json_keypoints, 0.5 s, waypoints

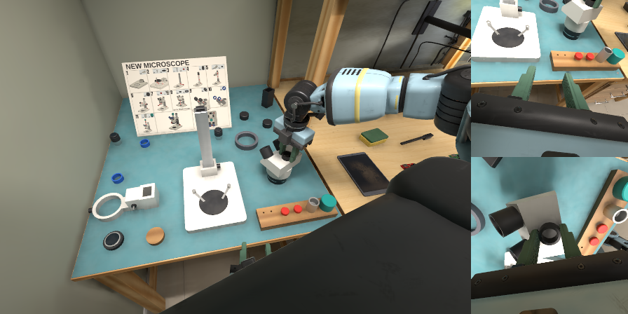R 493 -400 135, -1 0 -100, -97 -23 1, 34. L 282 -164 115, 77 -44 -47, -50 -87 0, 46. Base. Head -26 47. Camera 128 -35 647, 61 -30 -73, -44 -90 0
{"right": {"points": [494.0, -400.3, 255.1, 519.3, -394.3, 134.9, 467.0, -406.6, 135.3]}, "left": {"points": [189.9, -111.6, 170.9, 265.5, -193.0, 114.9, 298.2, -136.0, 114.7]}, "base": [0.0, 0.0, 0.000], "head": [-0.454, 0.819]}

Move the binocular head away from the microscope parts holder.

{"right": {"points": [465.5, -423.4, 287.1, 484.7, -414.1, 167.0, 445.1, -432.6, 167.2]}, "left": {"points": [189.6, -111.4, 171.2, 265.2, -192.8, 115.2, 297.9, -135.8, 115.1]}}
